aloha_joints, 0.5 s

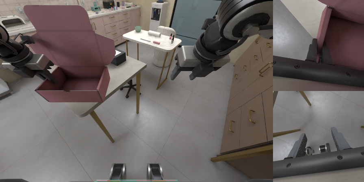R joints 119 52 -101 132 -90 83 -101, 384 -168 211, 37 0 -93, 0 -100 0, 60. L joints 123 77 -118 113 -89 81 -145, 418 362 158, 21 0 -98, 0 -100 0, 9. Torso joints 413. Base. Head 0 49. Camera 118 0 433, 66 0 -75, 0 -100 0
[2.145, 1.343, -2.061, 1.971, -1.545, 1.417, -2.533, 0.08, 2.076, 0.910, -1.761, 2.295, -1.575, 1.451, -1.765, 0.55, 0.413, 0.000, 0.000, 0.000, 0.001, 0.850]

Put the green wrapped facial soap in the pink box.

[2.146, 1.343, -2.060, 1.971, -1.544, 1.418, -2.532, 0.00, 2.076, 0.913, -1.761, 2.298, -1.576, 1.450, -1.765, 0.55, 0.413, -0.009, -0.002, 0.285, 0.001, 0.849]
